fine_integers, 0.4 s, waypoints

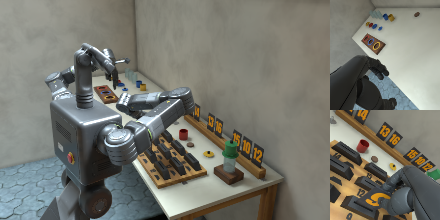R 371 93 158, 8 -1 -100, 95 -29 8, 0, tips 15 38 124, 24 52 126, 6 53 126, -11 43 56, -22 42 51. L 425 500 290, 0 0 -100, -57 -82 0, 49, tips 15 -15 125, 24 -79 126, 6 -78 125, -10 -40 66, -21 -39 60. Base. Camera -403 -976 850, 58 71 -40, 77 -64 -1
37073,9292,15824,24782,18359,889,0,1525,3803,12414,2444,5151,12584,618,5284,12560,-1052,4319,5578,-2220,4165,5082,42494,49992,28982,29959,-9406,35,4853,1504,-1496,12451,2392,-7877,12573,626,-7820,12525,-1005,-4014,6626,-2112,-3927,5958,0,0,0

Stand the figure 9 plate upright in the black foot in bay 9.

37071,9370,15640,24820,18225,1000,0,1627,4597,12123,2327,4754,12447,590,4938,12408,-1071,4343,5542,-2159,4178,5135,42496,50005,28945,29949,-9403,26,4847,1515,-1451,12451,2388,-7835,12571,621,-7752,12518,-1016,-4043,6557,-2078,-3931,5961,17,12,-1
